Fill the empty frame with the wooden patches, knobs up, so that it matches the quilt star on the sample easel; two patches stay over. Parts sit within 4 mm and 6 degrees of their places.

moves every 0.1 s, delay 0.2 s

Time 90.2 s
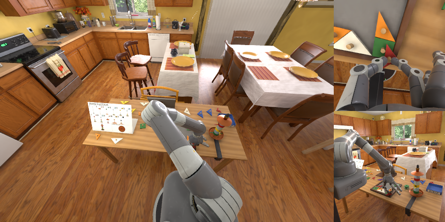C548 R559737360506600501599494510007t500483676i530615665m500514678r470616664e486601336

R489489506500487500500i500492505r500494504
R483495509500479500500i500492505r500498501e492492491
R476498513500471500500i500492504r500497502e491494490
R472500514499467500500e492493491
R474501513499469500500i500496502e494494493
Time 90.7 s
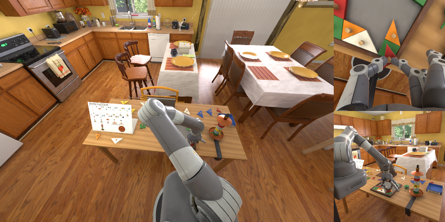C548 R553731363506600503594494534007t500483676i530602673m500514678r470606671e483595332

R480503511500475500500i500496502r500499500e496497495
R488503507501484500500
R494503503500493500500
R498501501500498501500i500499500r500497501
Rr500495502
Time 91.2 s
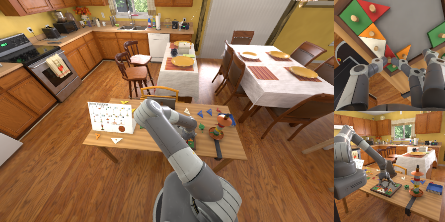C548 R542732369505600504569494572007t500483676i530595676m500514678r470603673e480592329

R500500500500500500500
Rr500495502
R500501500
R501507501
R501512501500501500500
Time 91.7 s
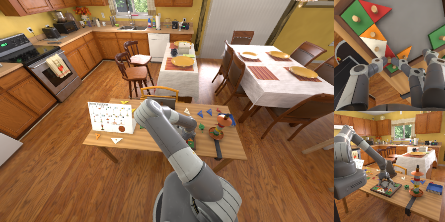C548 R542732369504600504568494573007t500483676i530594676m500514678r470597675e481593329

R500512500
R500509499
R500507499
R500506500
R500506500
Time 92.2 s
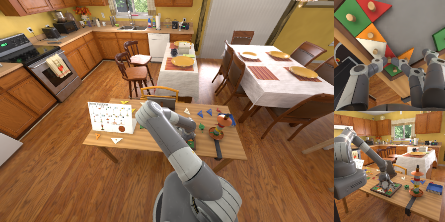C548 R542737369504600504569494573007t500483676i530594676m500514678r470595676e481597331

R500505500
hold
hold
Rt500505498m500492497
Rt500499500m500499500
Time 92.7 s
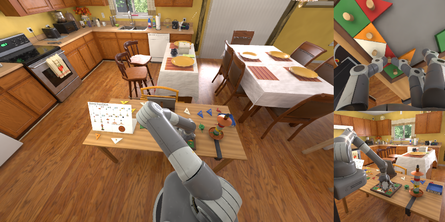C548 R542740369504600504569494573007t500483675i530594676m500514678r470595676e481598332

Rt500498500m500501500
Rt500497500m500502500
Rt500496500m500503499
Rt500496500
Rt500496501m500502500
Rt500496501
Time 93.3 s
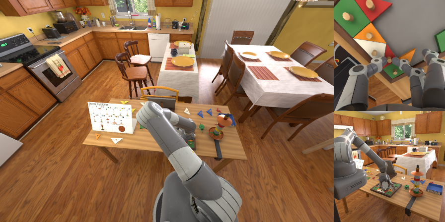C548 R542740369504600504569494573012t500481675i530594676m500517678r470595676e481598332

R500497500t500493501i500513494m500504500r500512494
R500491500t500492501i500520489r500520489
R500482500t500497501i500523486r500520488e497487493
R500472500i500515489r500516489e497480490
R500467500t500502500i500511491r500511491e499475488
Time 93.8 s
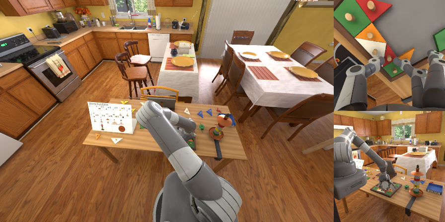C548 R542737369504600504569494573024t500474676i530609669m500521678r470610668e481597331

R500467500i500507494e500474487
R501471500r500503497e500478488
R500478501r500505496e500484491
R500487500i500501499e500491495
Rr500504497
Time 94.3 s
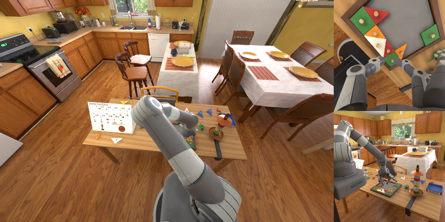C548 R542721369504600505569494572023t500475676i530624658m500522678r470620661e480584325

Rr500501499
hold
hold
B503500498
Rr500502498 B512500494
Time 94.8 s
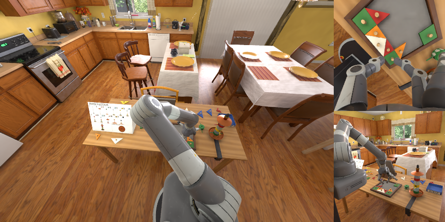C548 R542718369504600504569494573023t500475676i530624657m500522678r470623658e480582323

B524500487
B537499480
R501501502r500503497 B547499474
B554499472
R501500500 B559498468
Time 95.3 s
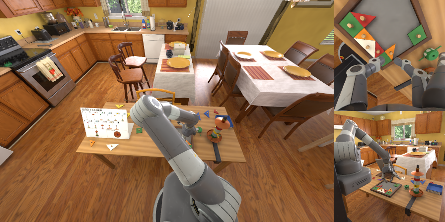C548 R542718369504600504569494572023t500475676i530624657m500522678r470623659e479582320

B562498466
B562498468
B558498470
B551499473
B543499478
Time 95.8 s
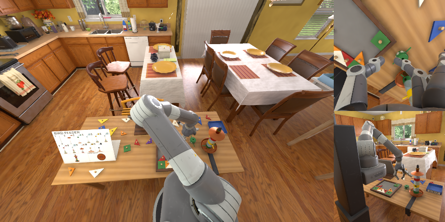C548 R542719369504600504569494573023t500475676i530624657m500522678r470622659e479582319

B532499482
R499499499 B520499489
hold
hold
hold
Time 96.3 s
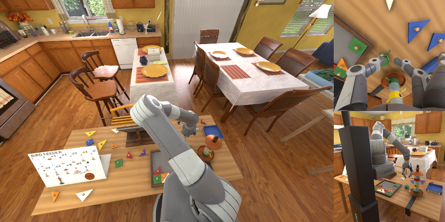C548 R541719369504600504569495573023t500476676i530625657m500522678r470622659e480582322

hold
R500501501
R498502502500501500500
R494503505500502500500
R485507514500506500500
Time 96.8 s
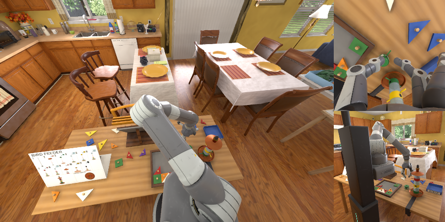C548 R541719369504600504569494573023t500476676i530625657m500522678r470622659e480582323

R475510525500511500500
R464512536500515500500
R456513543500518500500e479537496
R454514546500519500500e481541497
R454516545501519500500
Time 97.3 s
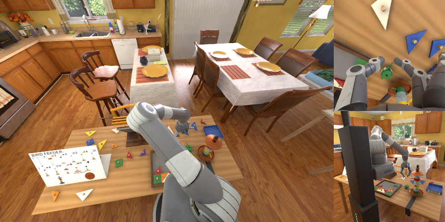C548 R528723382505600503582495558023t500476676i530625657m500522678r470622659e475591323

R461519539501516500500
R470520530501513500500
R482518518501508501500
R491513508502503501500
R498506503502501501500
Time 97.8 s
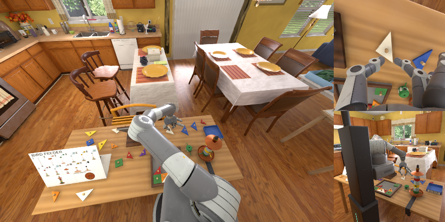C548 R509732402507600500595494532023t500476676i530625657m500522678r470622659e469613324

hold
R501500500
R501500500500500500500
hold
hold
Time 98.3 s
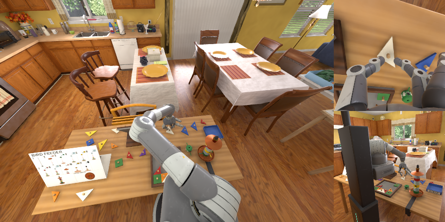C548 R506736404506600502596494529023t500476676i530625657m500522678r470622659e470616325

R501506500
R501513500
R500514500
R500511500t500505500m500496500r500502498e498510501
R500507499
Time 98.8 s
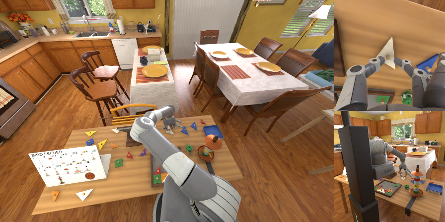C548 R506740404506600501596494529023t500476676i530625657m500522678r470622659e470618326

R500504500t500505500m500496500
Rt500506500m500496500
Rt500505500m500496500
Rt500505500m500496500
Rt500501500m500499500
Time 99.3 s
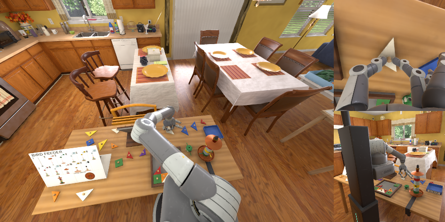C548 R506742404506600501596494529012t500482676i530625657m500517678r470621660e470621326

Rt500504498i500498502m500494498r500502498
Rt500508496i500493506m500488495r500499501
R500500500t500511495i500493506m500484493r500494504
R500494500t500510496i500492506r500492506
R500487499t500510496i500492506m500484494r500492506
R499481497500498500500i500492506r500492505
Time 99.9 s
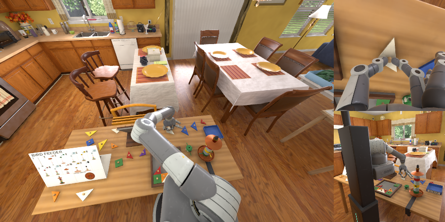C548 R506743404506600501596494529008t500484675i530619661m500515678r470619662e470621326

R497478493500495500500i500492505r500492505
R496480480500489500500i500492505r500492505
R496485465500481500500i500492505r500492505e487472479
R503492452500474500500i500492505r500493504e489467477
R509497444499468500500i500492504e495462480
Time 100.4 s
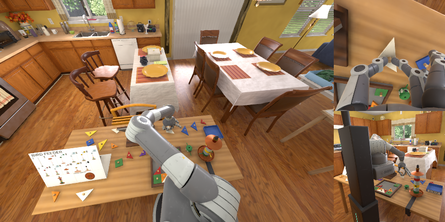C548 R505732397505600503591494541007t500484675i530607670m500515678r470605671e468611322

R512499442499467500500e500463484
R512500443499468499500i500496502r500498501e505464488
R504500443499468499500i500496501r500498501e511461491
R489500443499466500500e509463486
R478501449499467500500
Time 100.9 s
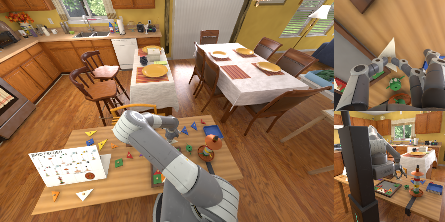C548 R510731367503600506552493585007t500484675i530597675m500515678r470599675e466591312

R472502463499473499500
R475503478499482500500
R485504490499490500500
R494502497500496500500
hold
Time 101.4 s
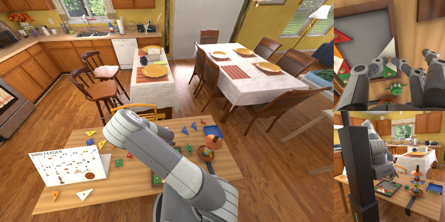C548 R498732346501600506506494600007t500484675i530594676m500515678r470598675e466578302

R500500500
R500500501499500500500
hold
hold
hold
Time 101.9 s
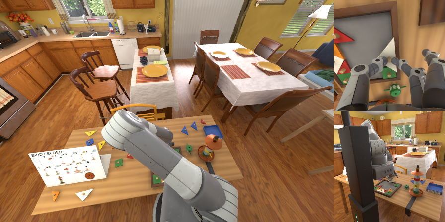C548 R497732346501600506504494600007t500484675i530594676m500515678r470598675e465579301

R500507499
R500514499
R500513500
R500508501501499501500
R500506500
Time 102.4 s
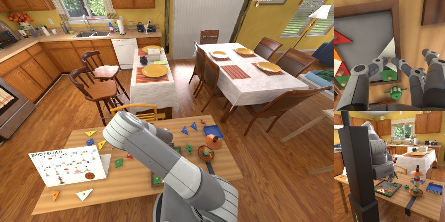C548 R497736346501600505504495600007t500484675i530594676m500515678r470598675e464582302

R500506499500500500500
R500506500
R500505500
R500503500
hold
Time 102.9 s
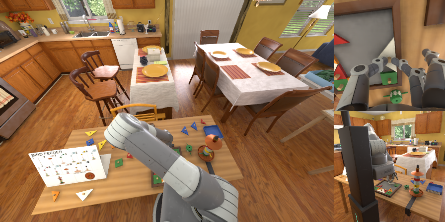C548 R497739346501600506503494600007t500484675i530594676m500515678r470598675e463585304

hold
Rt500505498m500492497
Rt500499500m500499500
Rt500498500m500501500
Rt500497500m500503500
Rt500496500m500504500
Ri500502499r500502499
Rt500496500i500504498m500501500r500503498
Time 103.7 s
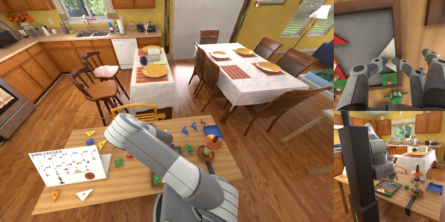C548 R497740346500600506503494600012t500482675i530594676m500517678r470598675e463586304

hold
R501498500t500494501i500512494m500502500r500512493
R501493500t500494501i500515492r500516490
R501487501t500496501i500519488r500516489
R503483502500498500500t500499500r500514490
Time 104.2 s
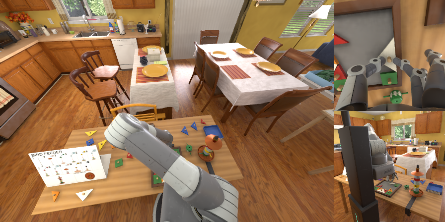C548 R497739346500600506503494600020t500477676i530602672m500520678r470606671e463586304

R509483508500493500500t500501500i500510493m500501500r500510492
R518487517500487500500i500506495
R528492527500480500500i500505496r500503497e517499525
R538497536500472500500i500504497e524504537
R544499542500467500500e532507544
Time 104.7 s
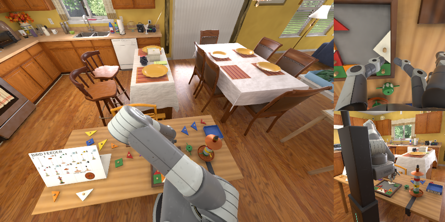C548 R502731352499600506488494599023t500476676i530620660m500522678r470623658e468579306

R547500545499466500500i500502499
R547500546500465500500
R548499546501465500500
R549499546500465500500e544511536
R548500546500465500500e543514532
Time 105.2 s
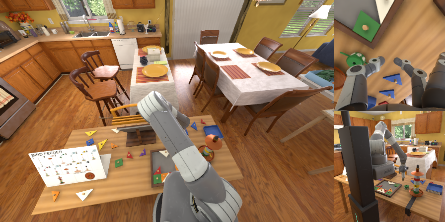C548 R524731373496600504436494577023t500476676i530625657m500522678r470624657e486582328

R547500546501465500500e545515529
R547500545501466500500e546517526
R547500544501466500500e546520523
R546501544501466500500e546523520
R540505539501470500500e547523517
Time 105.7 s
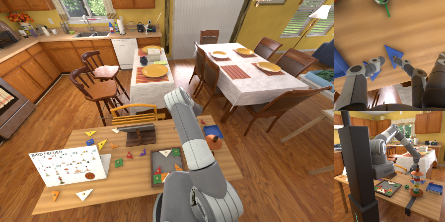C548 R553731400494600500401494513023t500476676i530625657m500522678r470624657e511590346

R532509531501477500500e547519513
R522510522501484500500e537515508
R512508512501492500500e521510504
R504505504501497500500e510503501
R500502501
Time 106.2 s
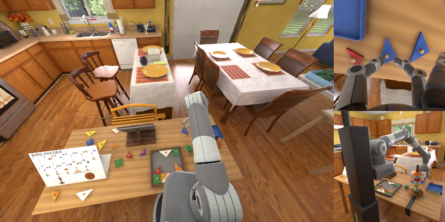C548 R571735417494600497406494468023t500476676i530625657m500522678r470624657e535602354

hold
hold
hold
hold
R499500500
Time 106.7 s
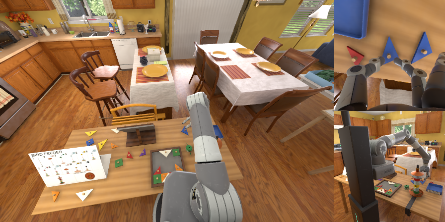C548 R572736418494600498406494466023t500476676i530625657m500522678r470624657e538603354

hold
hold
hold
R500507500e506503501
R499513500e512506502
R500514500
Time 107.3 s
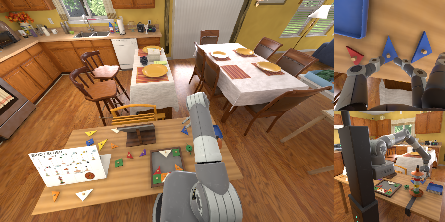C548 R571736418494600498406494466023t500476676i530625657m500522678r470624657e538603354

R501510500t500504500m500496500
R500506500t500505500m500495500
R500504500t500505500m500495500
Rt500505500m500495500
Rt500505500m500495500
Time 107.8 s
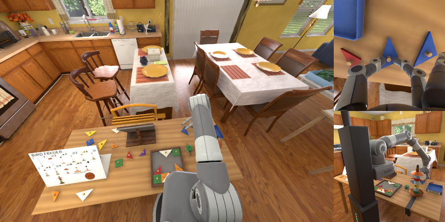C548 R571742418494600498406494466018t500478676i530625657m500519678r470624657e542606355

Rt500505500m500495500
Rt500502499m500496498
Rt500505497i500497502m500491495r500496504
Rt500509496i500493506m500485493r500493506
R500499500t500510496i500493506m500484494r500493506
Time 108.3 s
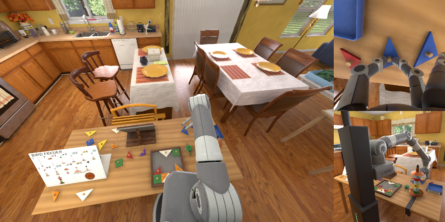C548 R571742418494600498406494466009t500483676i530625657m500515679r470624657e542607355

R500494500i500492506m500485494r500492506
R500488500i500492506r500492506
R499481499500502500500t500510496i500492506r500492506
R496477498500505500500i500492505r500492505
R489480495500513500500i500492505r500492505
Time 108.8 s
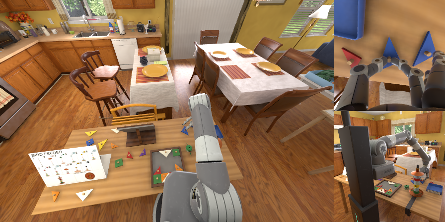C548 R571740418494600498406494466007t500483676i530614665m500514678r470614665e541604354

R482486492500522500500i500493504r500492505e477484495
R475492489499531500500i500493504r500492505e469488494
R469497486499537500500e465490493
R467500483500540500500i500495502e462491491
R468500481500541500500e460492489
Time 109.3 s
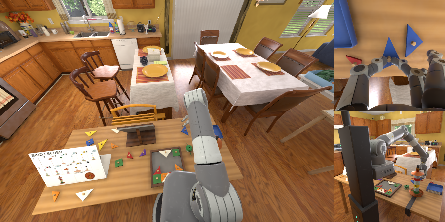C548 R564731415494600500400494499007t500483676i530603672m500514678r470602673e532595351

R469500480499542500500i500497501e459494487
R469500480499542500500i500496502e459496486
R469500478499541500500e459497484
R469500477500541500500e458498481
R471500476500541500500e458501479
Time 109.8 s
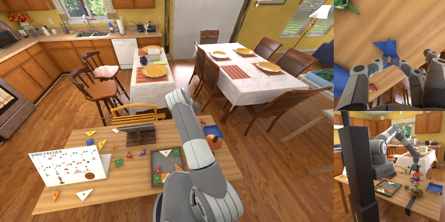C548 R546731404496600504430494571007t500483676i530597675m500514678r470599675e510591345

R472500476499542500500
R473500475499542500500
R473501473500541500500
R474500472500541499500e461507471
R476500472499542500500e461511469
